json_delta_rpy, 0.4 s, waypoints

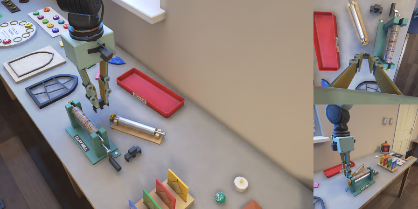R 653 502 88, -2 -1 -100, -100 0 2, 22. Camera 390 -100 702, 45 53 -72, 76 -65 0

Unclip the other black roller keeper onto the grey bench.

{"arm": {"position": {"x": -0.2, "y": -0.7, "z": -38.9}, "rotation": {"roll": 0.2, "pitch": -1.1, "yaw": 0.0}, "grip": 0.00}}
